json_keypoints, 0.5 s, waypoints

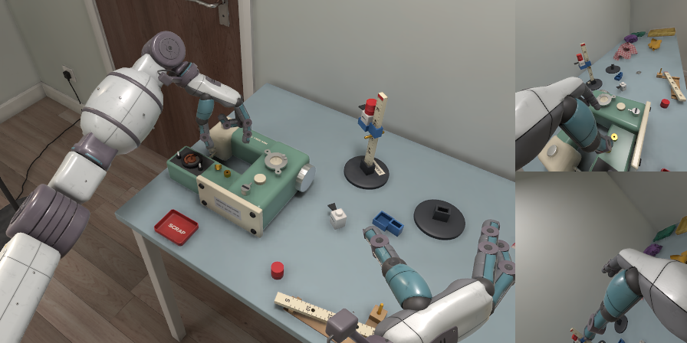R 710 -155 450, 87 47 -15, 49 -86 13, 119, tips 21 -14 152, 30 130 154, 6 130 155. L 938 377 176, -24 -27 -93, -71 71 -2, 44, tips 21 -15 153, 21 -104 155, 8 -54 93. Base. Camera 314 -179 931, 55 41 -72, 58 -82 -2
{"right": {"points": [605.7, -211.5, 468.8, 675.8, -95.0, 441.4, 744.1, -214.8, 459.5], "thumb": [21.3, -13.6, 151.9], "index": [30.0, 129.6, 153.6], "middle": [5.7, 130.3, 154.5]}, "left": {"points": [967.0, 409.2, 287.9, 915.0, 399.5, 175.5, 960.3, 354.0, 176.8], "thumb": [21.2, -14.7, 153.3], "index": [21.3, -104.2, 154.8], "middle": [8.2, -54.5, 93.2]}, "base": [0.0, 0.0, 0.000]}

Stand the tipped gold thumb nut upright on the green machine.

{"right": {"points": [606.0, -211.7, 468.7, 676.0, -95.2, 441.2, 744.3, -214.9, 459.4]}, "left": {"points": [958.6, 437.1, 232.9, 910.1, 416.3, 123.5, 936.3, 388.4, 123.8], "thumb": [21.2, -32.2, 153.3], "index": [22.4, -86.3, 154.8], "middle": [8.5, -54.1, 93.6]}, "base": [0.0, -0.1, 0.000]}
